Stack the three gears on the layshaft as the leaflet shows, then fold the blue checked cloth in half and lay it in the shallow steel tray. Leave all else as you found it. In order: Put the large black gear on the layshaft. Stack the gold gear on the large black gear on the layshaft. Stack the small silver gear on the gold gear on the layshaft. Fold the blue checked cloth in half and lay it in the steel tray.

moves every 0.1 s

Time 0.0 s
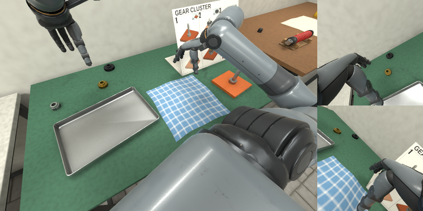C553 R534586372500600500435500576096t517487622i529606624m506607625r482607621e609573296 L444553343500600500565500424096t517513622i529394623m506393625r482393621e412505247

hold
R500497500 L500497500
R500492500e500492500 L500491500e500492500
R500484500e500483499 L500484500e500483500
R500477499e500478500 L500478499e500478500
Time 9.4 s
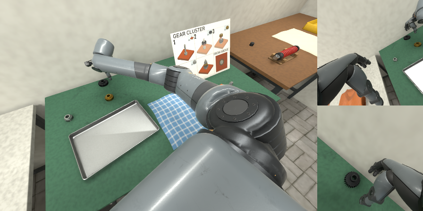C553 R426621400500600500446500584074t517502624i528592625m506592625r483592621e522577339 L394559273500600500565500424096t517513622i529394623m506393625r482393621e401520165

R472507490
R477509491
R486512495
R494515498e494501497
R499516500
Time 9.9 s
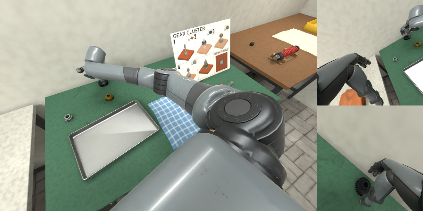C553 R417628396500600500446500584074t517502624i528592625m506592625r483592621e511577335 L394559273500600500565500424096t517513622i529394623m506393625r482393621e401520165

R500516500t500502500i500497500m500497500r500498500
R500515500t500508500i499492500m500492500r501492500
R500511500t500512500i499488500m500488500r501489500
R500506500t500511500i499488500m500488500r501489500
Rt500510500i499490500m500490500r501490500
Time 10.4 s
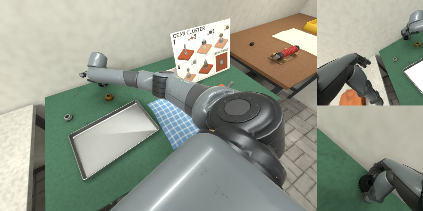C553 R417633396500600500446500584054t517510624i527581625m506580625r484580621e510579334 L394559273500600500565500424096t517513622i529394623m506393625r482393621e401520165

Rt500499500i500500499m500500499r500495500
Rt501505500i500498500m500499500r500497500
Rt501512499i500494499m500498499
Rt501516498i499491499m500496499
Rm500495499
Rt501516498i499489499m500493499r500497500
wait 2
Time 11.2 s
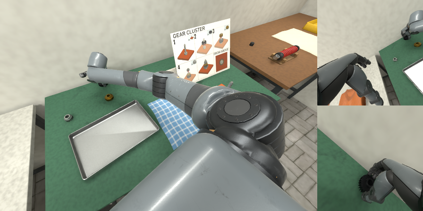C553 R417634396500600500446500584052t516512623i527580625m506580625r485574621e510579334 L394559273500600500565500424096t517513622i529394623m506393625r482393621e401520165

R501490500
R502480500
R506471499
R512467497500499500500
R524466497500498500500
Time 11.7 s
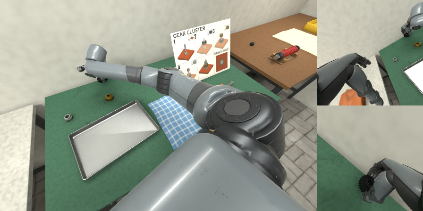C553 R420623396500600500445500584052t516512623i527580625m506580625r485573621e515577337 L394559273500600500565500424096t517513622i529394623m506393625r482393621e401520165

R535468496500496500500
R543469496499495500500e548495513
R546469495499496500500e549493510
R546469494499496500500e547492507
R546470494499496499500e546489504
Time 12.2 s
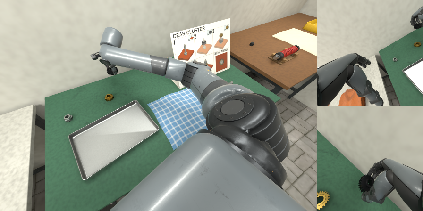C553 R442606394499600500439499579052t516512623i527580625m506580625r485573621e540575342 L394559273500600500565500424096t517513622i529394623m506393625r482393621e401520165

R547472495500495499500
R548474495500495500500
R550477494499496500500
R551479494499496500500
R552483495499496500500
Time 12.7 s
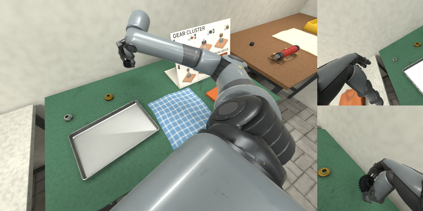C553 R468593391499600501433499574052t516512623i527580625m506580625r485573621e567568340 L394559273500600500565500424096t517513622i529394623m506393625r482393621e401520165

R554487495499496500500t503516498
R555491494499495500500
R555494494500495500500
R554497494500496499500e541486468
R554500493499496499500e533506467
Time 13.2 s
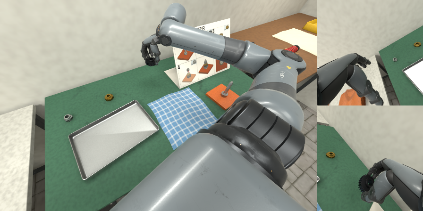C553 R497589387500600501427499568052t517512623i527580625m506580625r485573621e592557326 L394559273500600500565500424096t517513622i529394623m506393625r482393621e401520165

R554503494499496500500
R555504495499496500500
R556504494499496499500
R556504494500496499500
R556504494500496500500
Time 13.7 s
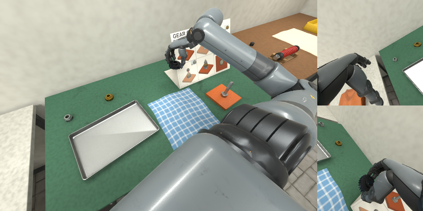C553 R527591384500600501421500562052t517512623i527580625m506580625r485573621e604570307 L394559273500600500565500424096t517513622i529394623m506393625r482393621e401520165

R556504494499496500500
R556505494499496500500t500516498
R556505494499496500500
R556504494500496499500
R555504494500496499500
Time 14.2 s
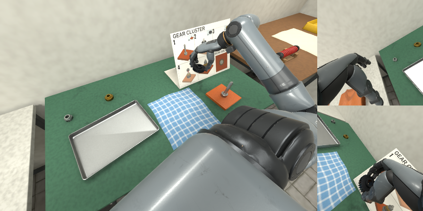C553 R557594381500600501417500555052t516512623i527580625m506580625r485573621e608577292 L394559273500600500565500424096t517513622i529394623m506393625r482393621e401520165

R555504494499496500500
R555504494499496500500
R555505494500496500500
R554504493500496500500
R548503493499497500500e504494495
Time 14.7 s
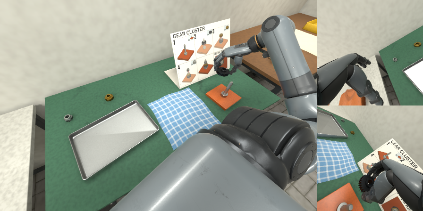C553 R586596378499600500413499548052t516512623i527580625m506580625r485573621e609579286 L394559273500600500565500424096t517513622i529394623m506393625r482393621e401520165

R539502495500497499500e504493498
R527501497500498499500e503494500
R517501498
R508500499t503516499
hold
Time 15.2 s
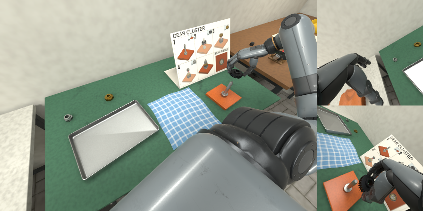C553 R600597376500600500411500546052t516512623i527580625m506580625r485573621e611576286 L394559273500600500565500424096t517513622i529394623m506393625r482393621e401520165

hold
hold
R500498499500499500500
hold
hold
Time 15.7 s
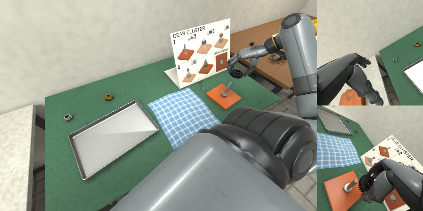C553 R600597376500600500411500545052t517511624i527580625m506580625r485573621e611576286 L394559273500600500565500424096t517513622i529394623m506393625r482393621e401520165

R499499500
Rt501517498
hold
R498500496
R493502490
R491504486
R491506486
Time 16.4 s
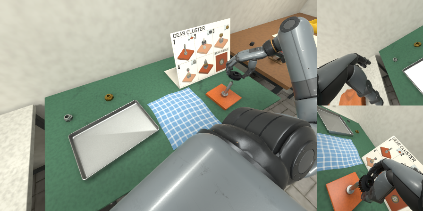C553 R598598373500600500411500545052t517512624i527580625m506580625r485573621e611578282 L394559273500600500565500424096t517513622i529394623m506393625r482393621e401520165

R493509489
R496510494
R499509498
R500509500
R499511500
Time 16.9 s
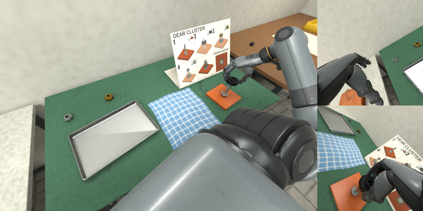C553 R596604370500600500411500545052t517512624i527580625m506580625r485573621e610581278 L394559273500600500565500424096t517513622i529394623m506393625r482393621e401520165

R499513500
R499517500
R499519500
R500520501
R500520500
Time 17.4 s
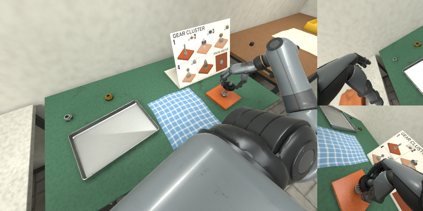C553 R596613370500600500411500545052t517511624i527580625m506579625r485573621e608584277 L394559273500600500565500424096t517513622i529394623m506393625r482393621e401520165

R499520500
R499520500
R499518500
R499514501
R499508500
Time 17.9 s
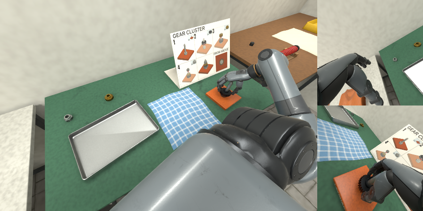C553 R596624370500600500411500545052t517511624i527580625m506579625r485573621e606587276 L394559273500600500565500424096t517513622i529394623m506393625r482393621e401520165

R499503500t500517498m500495499
hold
L500500501
hold
Rt500509500i500496500m500498500
Rt500500501i500500501m500500501
Rt500499500i500501500m500501500r500501500
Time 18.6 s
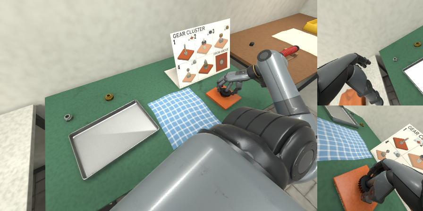C553 R596624370500600500411500545054t516509624i527580625m506579625r485573621e607588276 L394559273500600500565500424096t517513622i529394623m506393625r482393621e401520165

R500501500t500499500i500502500m500502500r500502500
Rt500499499i500502499m500503499r500503500
R500498500t500498500i500503500m500503500r500504500
R500493500t500493500i501509500m500509500r499512500
R500484500t501493500i501509500m500510500r499514500
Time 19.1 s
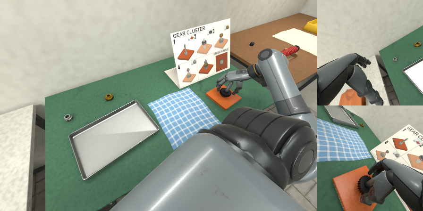C553 R596622370500600500411500545066t516504624i527586625m506586625r484582621e607587276 L394559273500600500565500424096t517513622i529394623m506393625r482393621e401520165

R500473500t501496500r499513500
R501462500i500503500
R498457500e508485505
R494457500t500501500e507485506
R482466500t500505500i500495500m500495500r500496500e504490505
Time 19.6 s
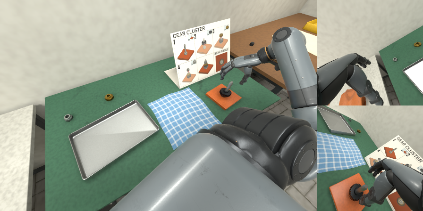C553 R594602370500600500411500545073t517502624i528591625m506592624r483592621e610581278 L394559273500600500565500424096t517513622i529394623m506393625r482393621e401520165

R464482500t500505500i500496500
R451495501500499500500t500505500i500496500m500495500
R446503501500498500500t500503500i500499500m500499500r500497500
R445506500t500508500i500496500m500498500
R445507500500499501500t500501500i500499500m500499500
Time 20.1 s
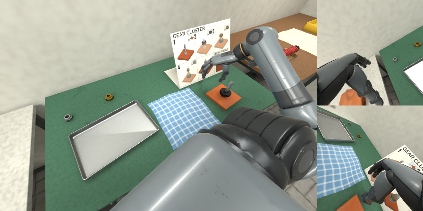C553 R566601370501600500410501544059t517510624i527585625m506586624r484586621e609582281 L394559273500600500565500424096t517513622i529394623m506393625r482393621e401520165

R445506501
R445506501500498500500
R445506500
R445507500e496496521
R445507501501499501500
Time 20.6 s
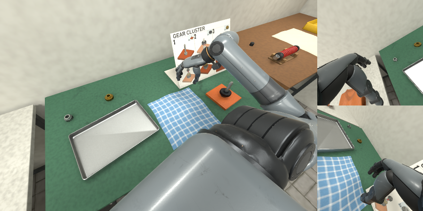C553 R536605370501600499409501541061t517508624i527586625m506586624r484586621e607582291 L394559273500600500565500424096t517513622i529394623m506393625r482393621e401520165

R446506501501498501500
R446506500
R445507500500499500500
R445507501
R445506501501499501500
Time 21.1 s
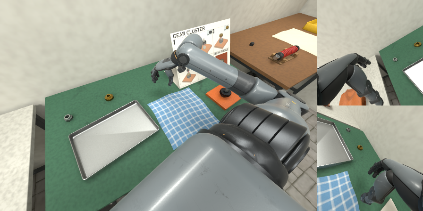C553 R506608370501600499408501539061t517508624i527586625m506586624r484586621e600579309 L394559273500600500565501424096t517513622i529394623m506393625r482393621e401520165

R445506501501498501500
R445506501
R445506501501499501500
R444507501501498501500
R444507501
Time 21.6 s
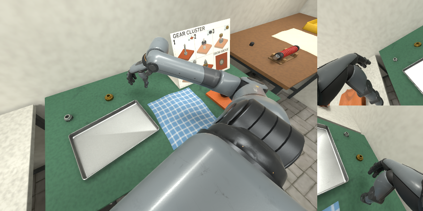C553 R475612370500600500407500536061t517508624i527586625m506586624r484586621e581581326 L394559273500600500565501424096t517513622i529394623m506393625r482393621e401520165

R445507501500499500500
R445507500500499500500
R444507500
R447506500501498501500
R453505500
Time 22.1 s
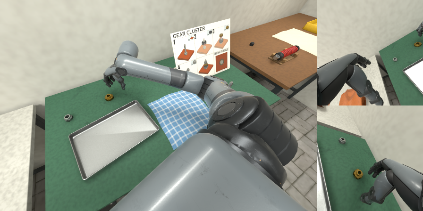C553 R446616370500600500406501534061t517508624i527586625m506586624r484586621e555586335 L394559273500600500565500424096t517513622i529394623m506393625r482393621e401520165

R465504500
R477503501
R488502501
R496501500
R499500500
hold
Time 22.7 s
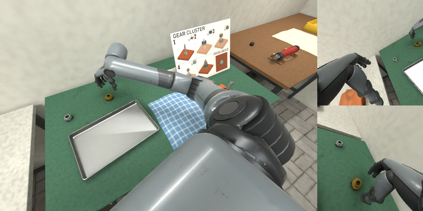C553 R437617370500600500406500534061t517508624i527586625m506586624r484586621e544587336 L394559273500600500565500424096t517513622i529394623m506393625r482393621e401520165

hold
R496508497
R492517494
R491522493
R492523493
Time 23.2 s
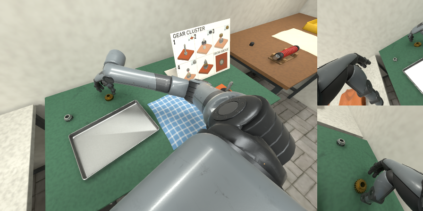C553 R434624367500600500406500534061t517508624i527586625m506586624r484586621e542589335 L394559273500600500565500424096t517513622i529394623m506393625r482393621e401520165

R495523495
R498521498t500503500i500498500m500497500r500498500
R500517500t500508500i499492500m500492500r501492500
R500513500t500512500i499489500m500488500r501489500
R500506500500499500500t500511500i499488500m500488500r501488500
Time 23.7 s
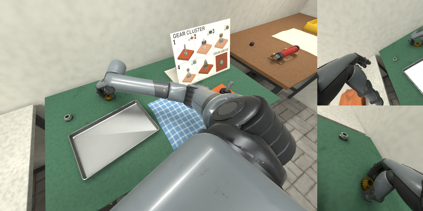C553 R433634366500600500406500534045t517515624i526577625m506576625r485577621e541593332 L394559273500600500565500424096t517513622i529394623m506393625r482393621e401520165

Rt500502500m500493500
R500500500t500502500i500501500m500502500r500497499
Rt501508499i500499499m500501499
Rt501515498i500496499m500499499
Rr500501500
Rt501515497i499490498m500492498r500497500
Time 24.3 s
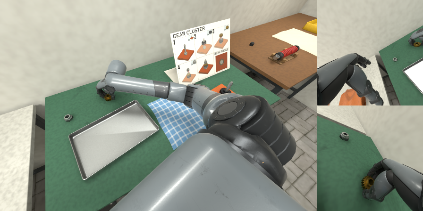C553 R433634366500600500406500533041t517519624i526576625m506577625r485573621e541593332 L394559273500600500565500424096t517513622i529394623m506393625r482393621e401520165

Rr500496500
hold
hold
R501490500
R502480500
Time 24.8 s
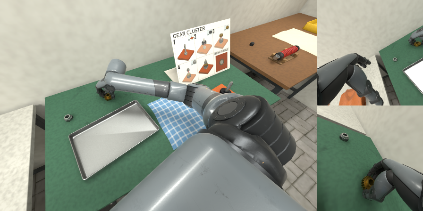C553 R433631366500600500406500533040t517519623i526575624m506576624r485569621e541592333 L394559273500600500565500424096t517513622i529394623m506393625r482393621e401520165

R508473501
R517472501
R531478502
R543485502500499500500
R551489503
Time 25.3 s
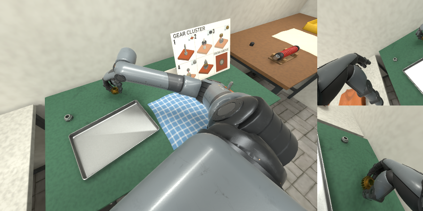C553 R449620367500600501405500532040t517518623i526575624m506576624r485569621e553589334 L394559273500600500565500424096t517513622i529394623m506393625r482393621e401520165

R553490503499499500500
R553491503499499500500
R553492503
R553492504500498500500
R553491504
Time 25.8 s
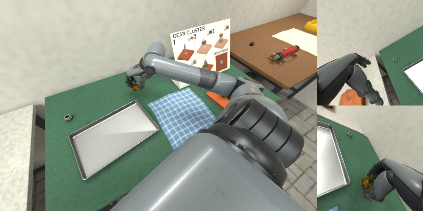C553 R478615369499600500405499530040t517518623i526575624m506576624r485569621e579581327 L394559273500600500565500424096t517513622i529394623m506393625r482393621e401520165

R553491504
R554492503499499499500
R554492503e532487473
R553491503500499500500e526495471
R553491504500499500500
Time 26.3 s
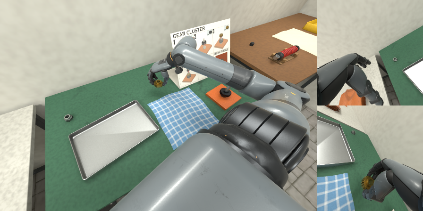C553 R506611371499600500404499528040t517518623i526575624m506576624r485569621e599574313 L394559273500600500565500424096t517513622i529394623m506393625r482393621e401520165

R554492504499499499500
R554492504499499499500
R554492503500499500500
R554492503500499500500
R554492503499499499500
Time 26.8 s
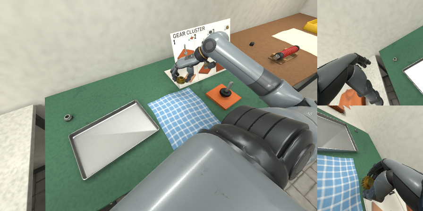C553 R535606373499600500403499526040t517518623i526575624m506576624r485569621e607576298 L394559273500600500565500424096t517513622i529394623m506393625r482393621e401520165

R554492504499499499500
R554492504500499500500
R555492503500499500500
R555492503499499500500
R554492503499499500500
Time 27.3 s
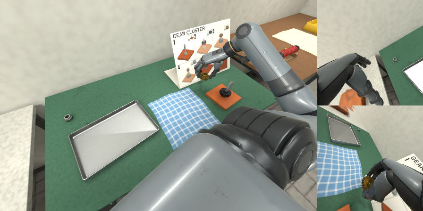C553 R564601375499600500403499523040t517518623i526575624m506576624r485569621e609577290 L394559273500600500565500424096t517513622i529394623m506393625r482393621e401520165

R554493503
R554493503500499499500e504491499
R552492503
R546492502500499500500
R539494502
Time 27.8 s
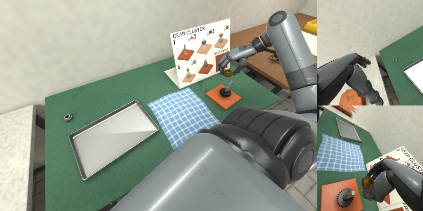C553 R591597376499600500402499521040t517518623i526575624m506576624r485569621e611573290 L394559273500600500565500424096t517513622i529394623m506393625r482393621e401520165

R527496502
R516497501500499499500
R507498500
hold
hold
hold
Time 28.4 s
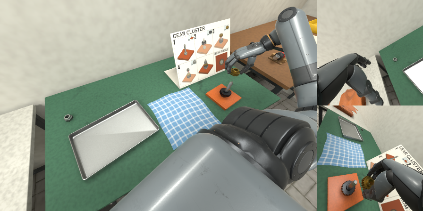C553 R598597377500600500402500521040t517518623i526574624m506576624r485569621e611571292 L394559273500600500565500424096t517513622i529394623m506393625r482393621e401520165

hold
R499503492
R497506485
R497508483
R497509485
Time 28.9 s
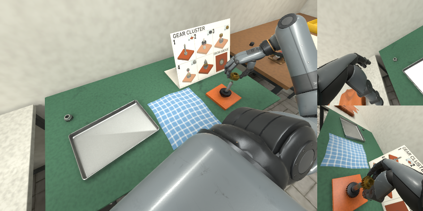C553 R597600371500600501402500521040t517518623i526574624m506576624r485569621e611574287 L394559273500600500565500424096t517513622i529394623m506393625r482393621e401520165

R498510490
R499510495
R499510499
R500510500
R500511500
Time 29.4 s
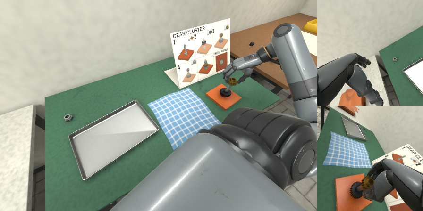C553 R596606369500600500402500521040t517518623i526574624m506575624r485569621e611577283 L394559273500600500565500424096t517513622i529394623m506393625r482393621e401520165

R500513499e500501497
R500516500
R500520500
R500520500
R499519500
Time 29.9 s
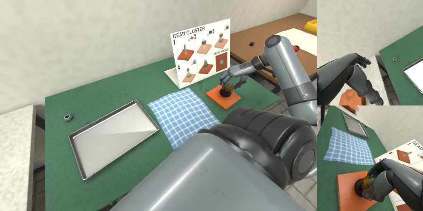C553 R596616369500600500402500521040t517518623i526574624m506575624r485569621e610579282 L394559273500600500565500424096t517513622i529394623m506393625r482393621e401520165

R500515500
R500512499
R499506500
hold
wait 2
Rt501508499i500496500m500497500
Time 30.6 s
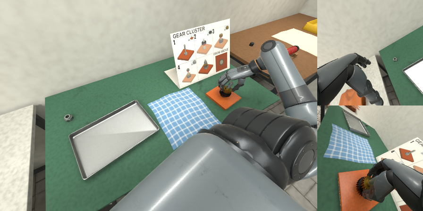C553 R596619370500600501402500521041t517517623i526574624m506576625r485569621e609581282 L394559273500600500565500424096t517513622i529394623m506393625r482393621e401520165

Rt499500500i500499500m500500501
R501501500t500499500i500501500m500501500r500501500
Rt500499500i500502500m500502500r500502500
R501500500t500498500i500502500m500502499r500503500
R500498500t500497500i500503500m500503500r500504500
R500489500t500492500i501508500m500508500r499512500
R500478500i501508500r499513500
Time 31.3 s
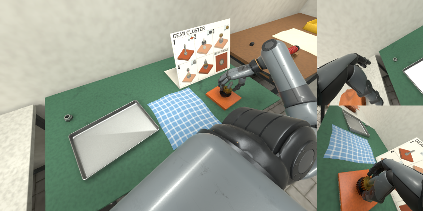C553 R596618369500600500402500521050t516513623i526579624m506580624r485575621e610580281 L394559273500600500565500424096t517513622i529394623m506393625r482393621e401520165

R499467500r499511500
R497461500t500502500i500498500m500497500r500501500
R488462502m500496500e505487507
R476468505e503489508
R461480508t500502500m500499500e500494511
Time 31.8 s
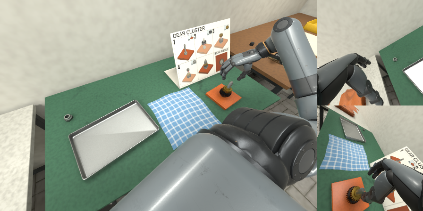C553 R591599370500600500402500521053t517511623i527581625m506581624r484582621e612575284 L394559273500600500565500424096t517513622i529394623m506393625r482393621e401520165

R450492510
R446499511
R447500511
R447500510
R446500510
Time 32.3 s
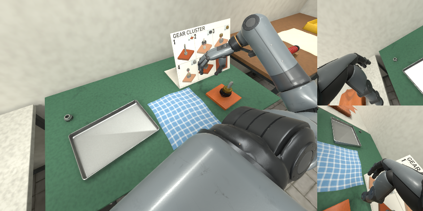C553 R562597376501600500402501521052t517512623i527581625m506581624r484581621e609574293 L394559273500600500565500424096t517513622i529394623m506393625r482393621e401520165

R446501508e495493520
R446501505
R445502502
R445503500
R445504497
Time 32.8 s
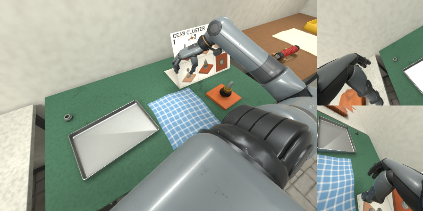C553 R532598378501600500402501521052t517512623i527581625m506581624r484581621e606570305 L394559273500600500565500424096t517513622i529394623m506393625r482393621e401520165

R446504494e491486522
R447505491e490485522
R447506489e487487523
R447506486e484488524
R447506485e481490525
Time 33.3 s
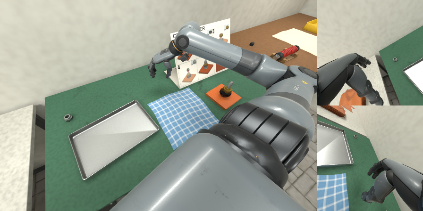C553 R503601372501600500402501520052t517512623i527581625m506581624r484581621e599562318 L394559273500600500565501424096t517513622i529394623m506393625r482393621e401520165

R448507484
R448507483
R448508484
R447508484
R447507483500500500500
